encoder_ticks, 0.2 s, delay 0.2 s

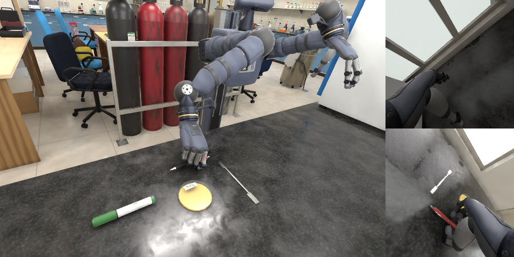R joints 107 3 116 98 119 60 62, 498 -565 -2, 0 -22 -98, 100 -1 0, 11, tips 17 28 107, 17 66 108, 6 43 74, -10 40 66, -22 39 59. L joints 110 7 -81 82 -107 94 -107, 561 -61 243, 0 0 -100, -100 0 0, 96, tips 15 12 123, 21 -106 124, 4 -106 125, -13 -107 122, -28 -104 102. Torso joints 542. Camera 866 -823 409, -70 48 -53, 52 85 9
3267,2080,3367,3158,3402,2732,2748,11,17,28,107,17,66,108,6,43,74,-10,40,66,-22,39,59,3305,2126,1121,2977,828,3116,830,96,15,12,123,21,-106,124,4,-106,125,-13,-107,122,-28,-104,102,542

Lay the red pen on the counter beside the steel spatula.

3267,2080,3367,3158,3402,2732,2748,3,18,33,107,19,58,108,6,43,74,-10,40,66,-21,39,59,3305,2126,1121,2976,828,3116,830,96,15,12,123,21,-106,124,4,-106,125,-13,-107,122,-28,-104,102,542
